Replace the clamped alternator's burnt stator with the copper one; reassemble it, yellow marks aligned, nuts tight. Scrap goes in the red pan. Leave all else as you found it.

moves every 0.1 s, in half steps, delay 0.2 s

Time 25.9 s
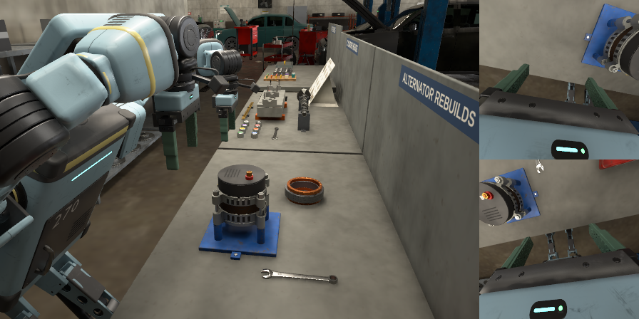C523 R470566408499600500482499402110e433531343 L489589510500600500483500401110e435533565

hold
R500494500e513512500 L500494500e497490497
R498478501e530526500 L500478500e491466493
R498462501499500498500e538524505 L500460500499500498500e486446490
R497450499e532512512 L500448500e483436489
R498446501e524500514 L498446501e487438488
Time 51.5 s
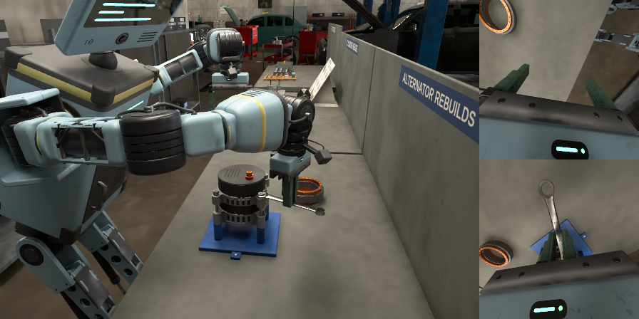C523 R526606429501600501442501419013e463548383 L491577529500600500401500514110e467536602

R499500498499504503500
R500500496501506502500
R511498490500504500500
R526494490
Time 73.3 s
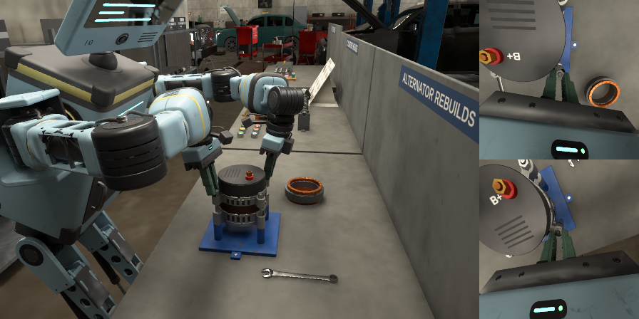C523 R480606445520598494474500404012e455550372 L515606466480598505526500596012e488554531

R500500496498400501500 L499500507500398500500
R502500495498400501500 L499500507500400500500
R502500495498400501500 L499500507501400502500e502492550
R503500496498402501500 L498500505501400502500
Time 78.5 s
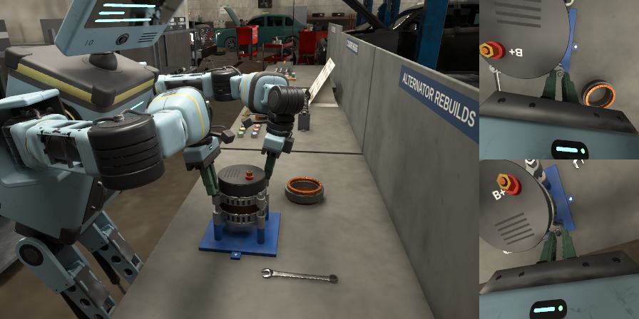C523 R480605445521598497488500401012e454549371 L515605466479598503512500599012e489553533

R500500496500400500500 L499500507500400500500
R502500495498402501500 L499500507500400500500
R503500496498402501500 L498500505500400500500e502488550
R503500496500402500500e488508490 L496500506500400500500
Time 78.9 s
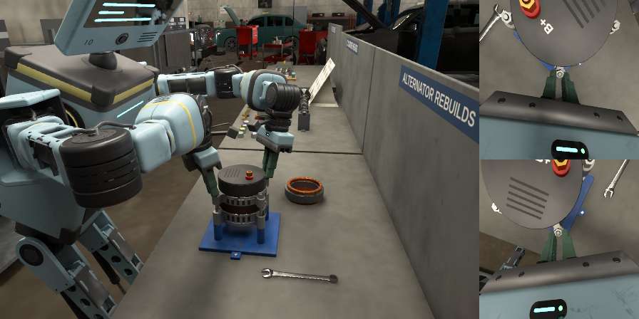C523 R480605444516598514566500424012e448552363 L515605467484598486435500576012e490553544

R504500498500400500500 L496500506500400500500e498476541
R504500498498400501500 L495498504500400500500e495468531
R504500500499408498500 L495498504500408500500
R503500501499442498500 L497498504500442500500
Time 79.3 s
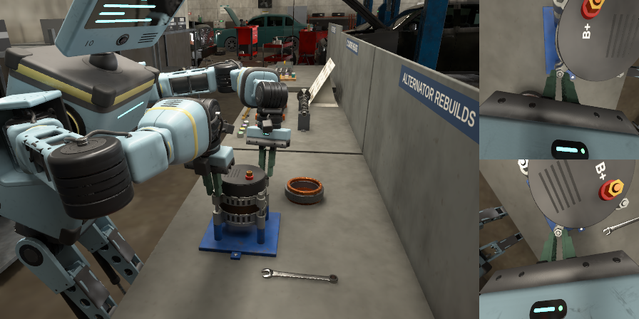C523 R481605443504598520598501480012e446554362 L514605468496598479402500521012e490548552

R500500500500480500510 L497498504500478500510
R498498501500496500507 L499498503500496500507
hold
hold
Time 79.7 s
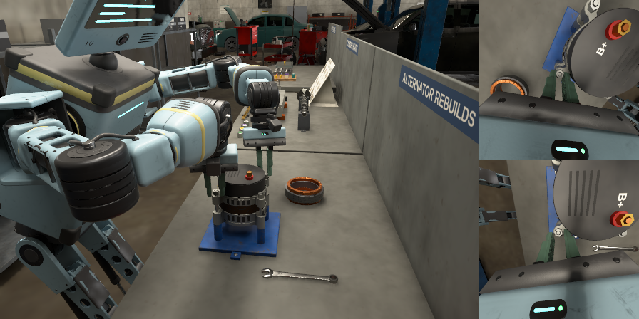C523 R481605443498598521600500505019e447555363 L514605468501598479400500495021e489546554

L500500500
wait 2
R500504500499542498500 L502502499500540500500
R498506501499584498500 L504502498501582502500
R498504501500598500500e493484495 L504504498501596502500
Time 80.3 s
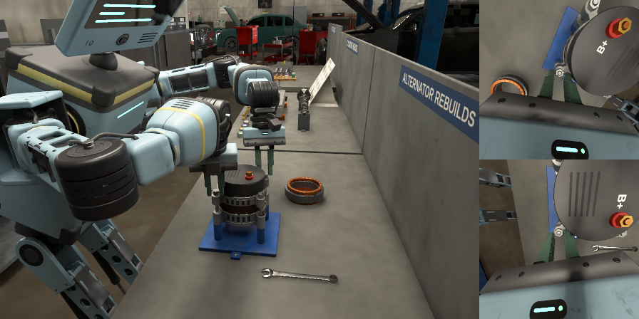C523 R481605443502598520600500493019e447555362 L514605468499598479400500507019e490547553

R498502501502598499500 L504502498500598500500
R497500504502600499500 L503500496500600500500
R495502504501600502500 L503502496500600500500
R498498505500598500500 L503498496499598498500e498502454
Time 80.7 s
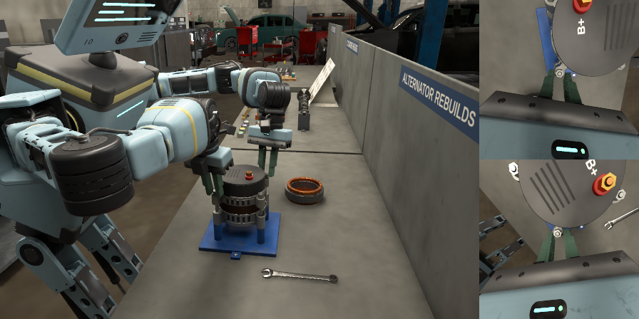C523 R481606443514598515576499435019e447552363 L514605468486598484424500565019e490553546

R498500505502598499500e526482530 L502500495499598498500
R498500505502600499500 L500500496500600500500
R500498504502604499500 L499500494500604500500
R500502504500594500500 L500504496500592500500
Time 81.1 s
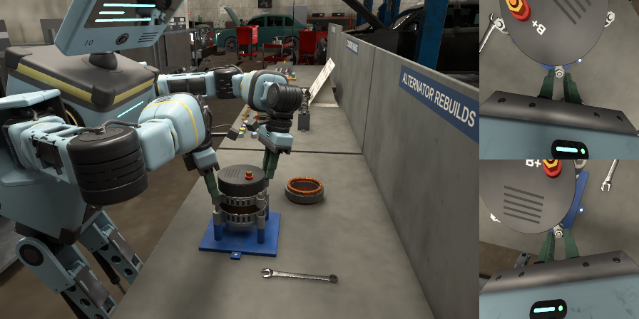C523 R480606445521598501503500400019e453549369 L515605467479598499497500600019e489553535

R502500504500556500500 L501498497499554498500
R500500500500504500481 L500498500499504498481
R501500497500448500500e482498477 L499500503500450500500e506494522
R501500497501410502500 L500500504500412500500
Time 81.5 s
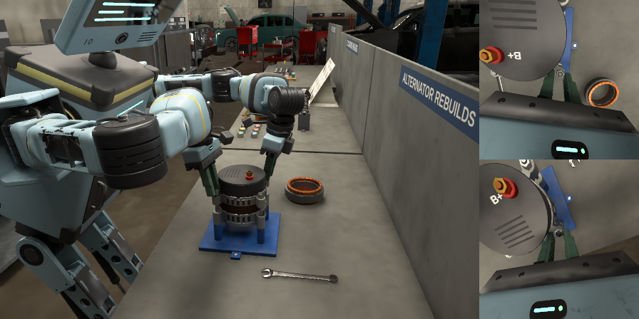C523 R480606445520598492464499407013e456549374 L515605466480598507535500593016e488554530

R500500496500398500500 L500500504500398500500
R503500496500398500500 L500500504500398500500e507498552
R503500496498402501500e473506471 L498500505500400500500
R503500496498402501500 L498500505500402500500
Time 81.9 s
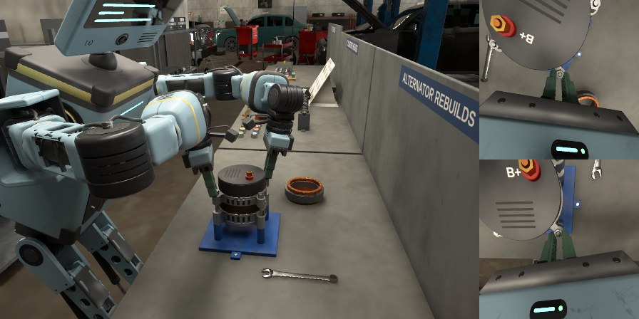C523 R480606444521598505524500403012e450551366 L515605467480598495476500597012e490553540

R505500497500402500500 L496500506500402500500
R505500497499402498500 L495500504500402500500e500486542
R506500499499402498500e499506498 L495500504501402502500e497470535
R506498499499402498500 L495500504501404502500
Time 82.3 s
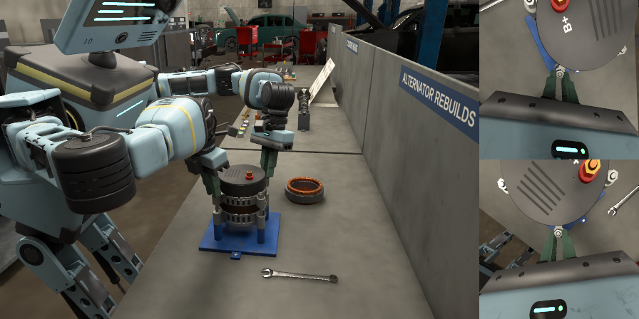C523 R481606443511598517583500444012e446554362 L514605468489598482417501555012e490551550

R504498500499420498500 L495500504501422502500e494472516
R504498500499458498500 L497500504500458500500
R501500502499506498510 L499500503500506500510
R498500501499556498507 L501500502501556502507
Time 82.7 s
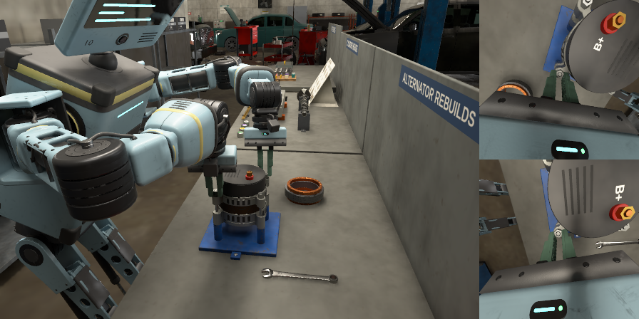C523 R482606443499598521600500504012e447554363 L513605468501598479400500495012e489545553

R496500500500588500500 L503500501501588502500
R496500502500598500500e497484499 L504500500500598500500
R496500502500598500500 L504500498500598500500
R497500504502600499500 L505500496500600500500
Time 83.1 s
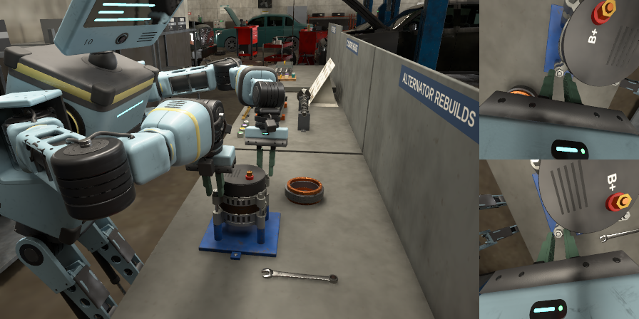C523 R481606443508598519592500460019e446553362 L514605468491598481408500539019e490550550

R497502504502600499500 L502502495500600500500
R497500504500598500500e526484525 L502500495499598498500e496504451
R498498505500598500500 L501500497499598498500
R498498505500602500500 L500500496500602500500
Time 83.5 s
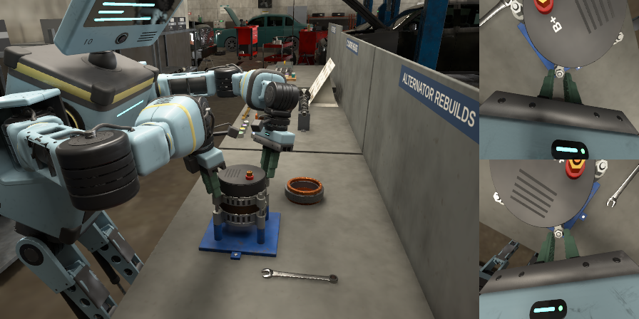C523 R480606444519598509541500409019e450550366 L515605467480598491458500591019e490553540

R500500504502606499500e533488540 L499500494500606500500e490494447
R502500504502580499500 L500500496500580500500
R501500502500538500481 L500498500499536498481
R502500499500482500500 L498500501499480498500
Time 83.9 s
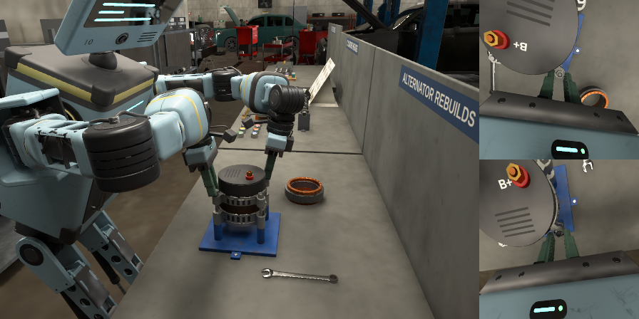C523 R480606445520598493469500405019e456548373 L515605466479598507531500595019e488552529

R501500497500428500500 L499500503500430500500
R501500497500400500500e469510459 L500500504500402500500
R503500496500398500500 L500500504500398500500e507496552
R503500496500398500500 L498500505500400500500
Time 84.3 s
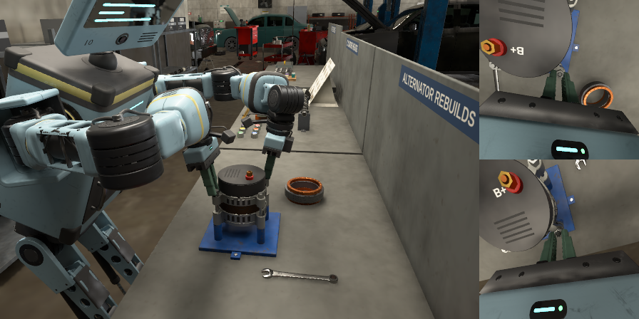C523 R480606445521598500502500400012e453549369 L515605467479598499497500600012e489553535

R503500496500400500500 L498500505500402500500
R504500498498402501500 L498500505500402500500e503490547
R505500497498402501500 L496500506500402500500
R505500497500402500500e494508492 L495500504500402500500e497478539
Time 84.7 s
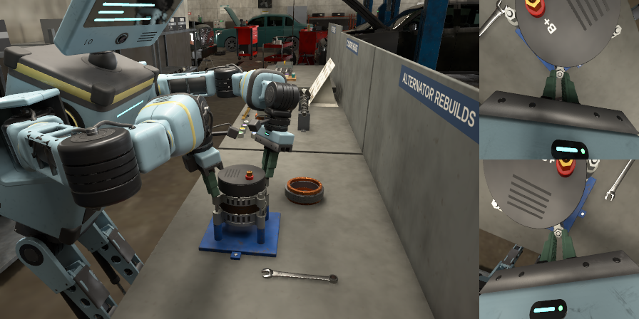C523 R480606444516598513563500422012e447552363 L514605467484598487437500577012e490552546

R506500499500402500500 L495500504501402502500e496470529
R506500499499404498500 L495500504501406502500
R504500500499434498500 L495500504501436502500e495476513
R503500501500476500510 L497500504501476502510
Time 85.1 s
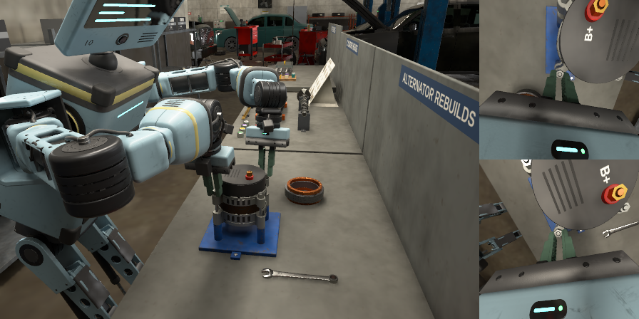C523 R481606443503598520599500485012e447554362 L514605468497598479401500515012e489547553

R501500502499530498507 L499500503501528502507e502516499
R498500501499574498500 L501500502500572500500
R496500502502594499500 L506500499500594500500
R496500502502598499500e498484501 L505500497500600500500
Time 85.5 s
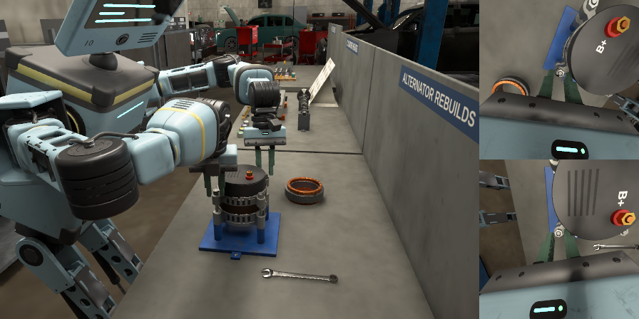C523 R481606443503598520599500488019e447553362 L513605468497598479401500512019e490548552

R496500502500598500500 L503500496500598500500
R495500503500600500500 L503500496500598500500e500508453
R495502504502600499500 L503502496502600499500
R497500504502598499500 L502500495501598497500
